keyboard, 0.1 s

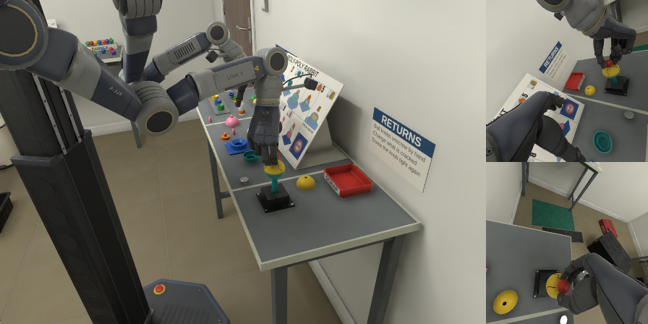R 50 459 767, 8 95 30, -27 31 -91, 23, tips 15 27 125, 24 65 126, 7 64 126, -10 40 66, -21 39 59. L 12 406 986, 0 100 0, -91 0 40, 96, tips 15 12 123, 21 -106 124, 4 -106 125, -13 -107 122, -28 -104 102. Base. Camera 613, -3 53 85, 100 7 0

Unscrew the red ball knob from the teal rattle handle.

R> f1 s1 q11 x17 thumb 1 10 -4 index -1 -4 -1 middle -1 -4 -3 ring 0 1 -2 little 0 0 -2
